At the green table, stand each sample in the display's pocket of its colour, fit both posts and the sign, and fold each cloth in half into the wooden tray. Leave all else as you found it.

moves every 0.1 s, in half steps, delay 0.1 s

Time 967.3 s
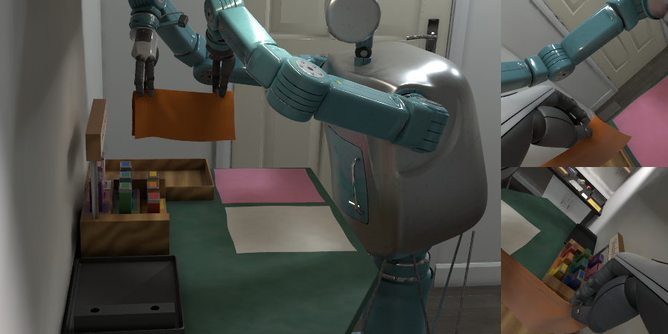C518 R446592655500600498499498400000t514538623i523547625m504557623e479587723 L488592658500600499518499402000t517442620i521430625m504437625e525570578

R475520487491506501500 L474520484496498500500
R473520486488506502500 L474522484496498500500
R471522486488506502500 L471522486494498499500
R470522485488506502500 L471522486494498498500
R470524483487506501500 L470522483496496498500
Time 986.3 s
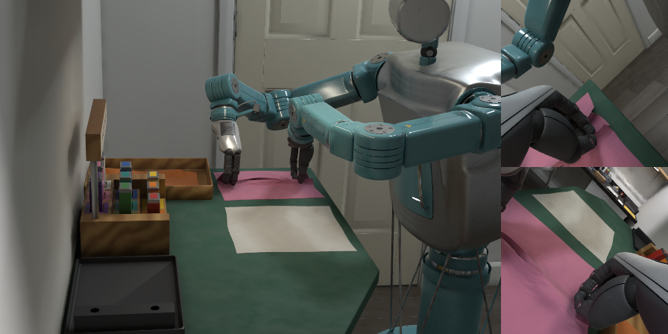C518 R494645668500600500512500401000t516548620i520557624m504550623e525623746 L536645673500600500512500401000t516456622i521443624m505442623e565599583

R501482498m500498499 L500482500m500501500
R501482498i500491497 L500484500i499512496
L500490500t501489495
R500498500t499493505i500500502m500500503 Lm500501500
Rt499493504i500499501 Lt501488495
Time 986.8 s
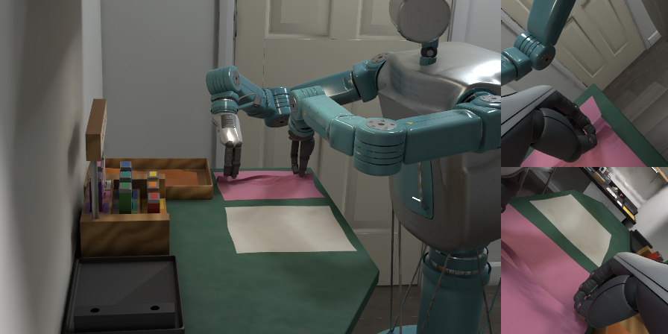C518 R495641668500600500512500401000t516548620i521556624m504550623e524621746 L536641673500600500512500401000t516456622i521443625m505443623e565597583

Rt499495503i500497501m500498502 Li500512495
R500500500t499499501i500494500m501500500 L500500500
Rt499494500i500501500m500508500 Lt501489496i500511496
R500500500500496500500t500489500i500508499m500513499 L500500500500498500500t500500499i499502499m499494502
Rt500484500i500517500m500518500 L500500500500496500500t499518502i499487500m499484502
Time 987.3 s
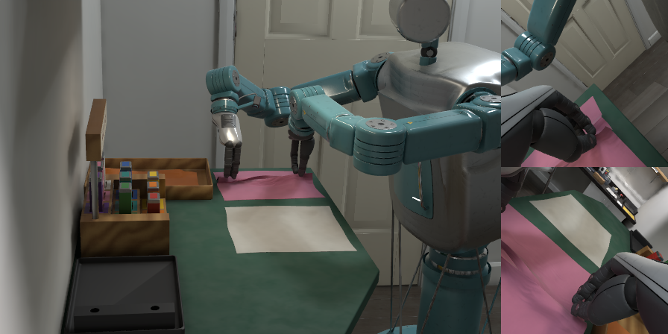C518 R495641668500600500512500401000t515541624i521554626m504551625e524621746 L536641673500600500512500401000t516456622i522444625m505444623e565596583

Rt500482500i500518500m500514500 L500500500t499527502i500479500m500483502
R499500502t500483500i500516500m500516500 L499498502t500525502i500480501m500485501
R499498502t500489500m500511500
R499498502 L498498504
R499498502i500501500
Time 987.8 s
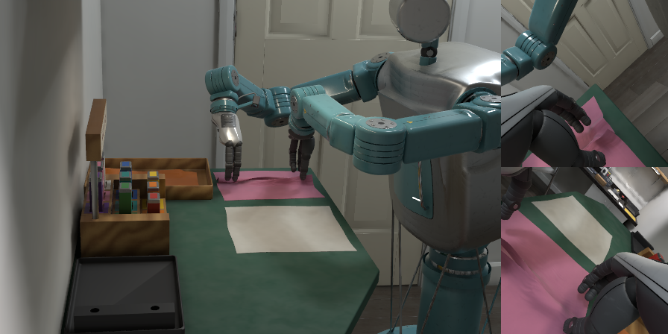C518 R495641668500600500514500401043t515518624i521576625m504575625e524620746 L536640673500600500514500401043t515482624i521423625m504424625e565596583

R499500502 L498500504
R499500502 L500500504
R499502502 L500500504
R499502502 L498502504
R499502502 L499504502
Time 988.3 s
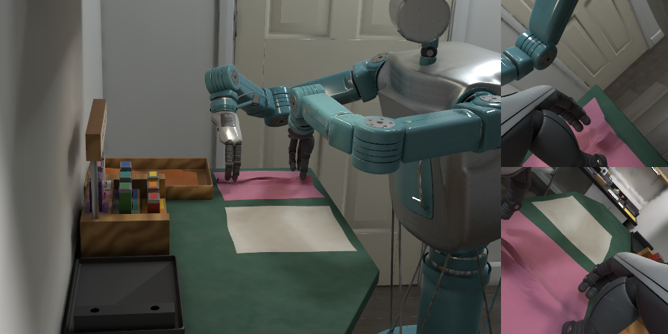C518 R494641668500600500514500401046t515516624i521577625m504577625e524620746 L536640674500600500514500401047t515484624i521422625m504422625e564596584

R499506502 L499506502
R499508502 L499508502
R500510500 L499512502
R500512500 L500514500
R500512500500498500500 L501514498
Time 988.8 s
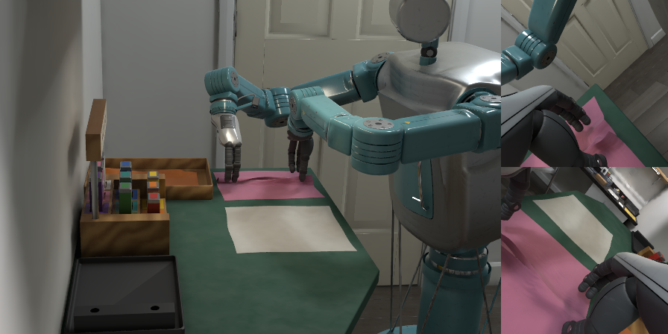C518 R494642669500600500514500401046t515516624i521577625m504577625e524621746 L536642675500600500514500401047t515484624i521422625m504422625e564597585

R500510500 L501512498
R500508500 L500508500
R500506500 L500506500
hold
R500502500
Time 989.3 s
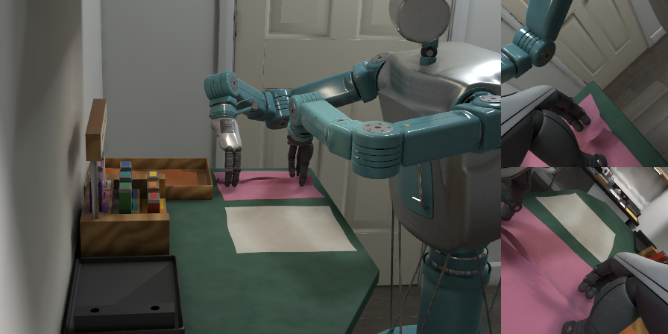C518 R494645669500600500515500401046t515516624i521577625m504577625e525622746 L536645675500600500514500401047t515484624i521422625m504422625e564599584

hold
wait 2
R500502500 L500502500
R500504500 L500504500
R500506500 L500506500
R500506500 L500506500
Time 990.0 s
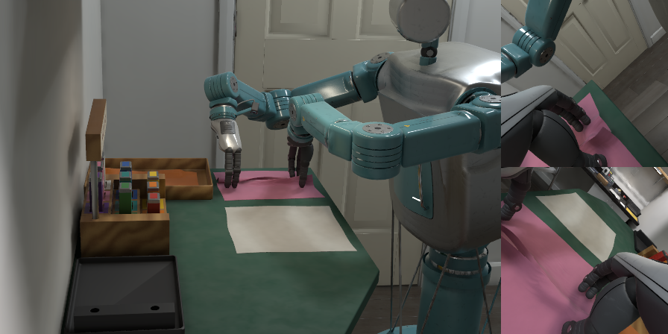C518 R494646669500600500515500401046t515516624i521577625m504577625e525623747 L536645675500600500514500401047t515484624i521422625m504422625e564599584

R500504500
R500504500 L500504500
R500506500
L500506500
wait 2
Rt500497500i500505500m500504501 L500504500t500504500i501495500m500495500
Rt500490500i500512500m500511501 Lt500511500i501488500m500488500
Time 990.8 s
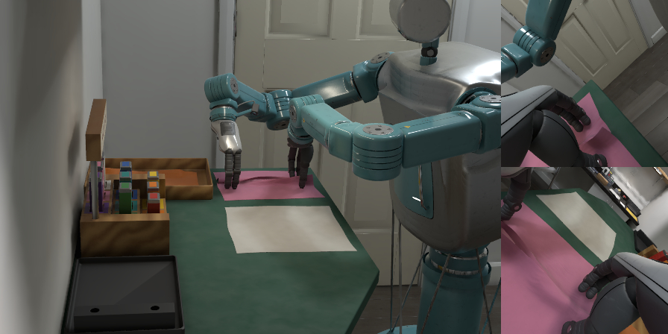C518 R494646669500600500515500401046t515516624i521577625m504577625e525623747 L536646675500600501514501401046t515484624i521423625m504423625e564600584

R500504500t500482499i500520499m500519500 Lt500517500i501480499m500481500
Rt500474498i500525498m500527499 Lt500517500i500473498m500475499
Rt500480499i500521498m500530498 Lt500515500i500470495m500471498
Rt500491500i500507500m501526497 Lt500513499i500487498m500471496
Rt500500501i500498501m501517497 Li500499500m500479495
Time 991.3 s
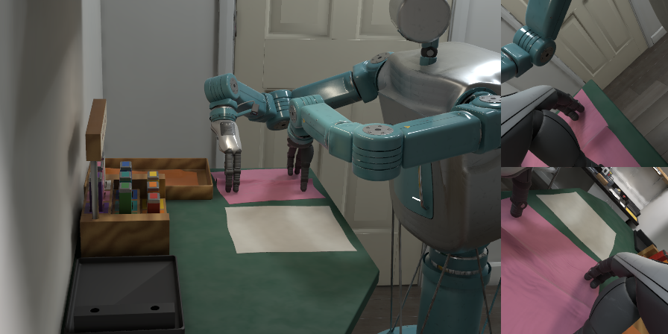C518 R494646669500600500514500401096t515490623i521607624m504605624e525623747 L536646675500600500514500401096t515506624i522390622m504392624e564600584

Rt500503501i500495502 Lt501506498i500506502m500501500
R500502500t500506502i500495502m500496502 Lt501505499m500511504
Rt500511502i500492502m499488503 L498502499t500502500i500499500m500513504
R500504500t500517503i500488503m499485504 L498504499t500499500
Rt501522503i500485503m500488502 Li500497499m500505501
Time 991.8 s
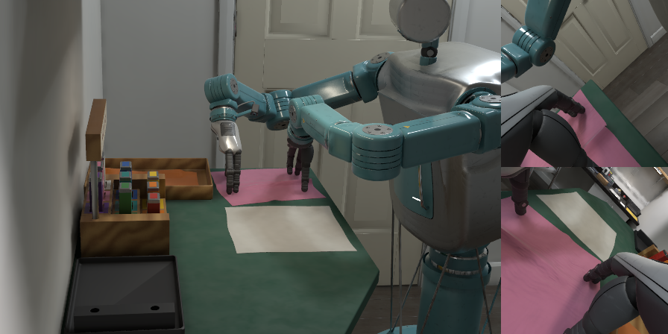C518 R494646669500600500515500401096t515494625i521601626m504609624e525623747 L536646675500600500514500401096t515514623i521396625m504389624e564600584

R499508502t501518502 Lm500505501
R499508502t501512501i500493501 L499506497m500506501
R500508500t501507500i500496500 Lm500507501
Rt501501499i500499499m499500500 L499504497i500501500
R500506500t500498499i500502499m500501500 Lm500508501
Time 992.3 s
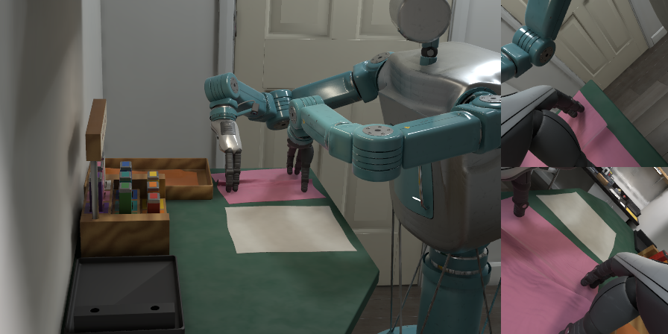C518 R494646669499600500515500401075t515506627i521592628m504600626e525623747 L536646675500600501514501401096t515512623i521393624m504391624e564600584

Rt500496499i500503499 Lm500508502
hold
Rt500496499i500502499 Lm500508502
Rt501496499
Lm500508502
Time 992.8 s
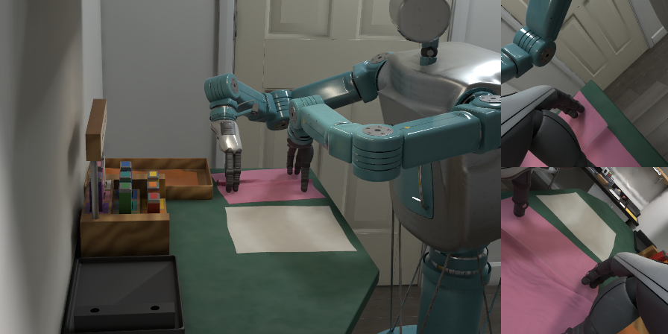C518 R494646669500600500515500401081t515502625i521594626m504600626e525623747 L536646675500600501514501401096t516512623i521395624m504392625e564600584

hold
Rt500493500i500506500
Rt500493500i500505500m500501500 Lm500508501
R498506499i500505499
Lm500509501
Rt500499500i500501500m499502500
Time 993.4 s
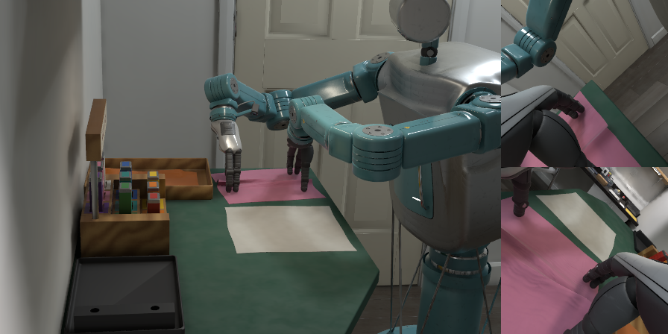C518 R494646669500600499515499401093t515493625i521600626m505600625e525623747 L536646675500600501514501401096t516512623i521395624m504393625e564600584

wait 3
Rm499503500
R500506500
Lm500507501
Lm500507502
L500504496
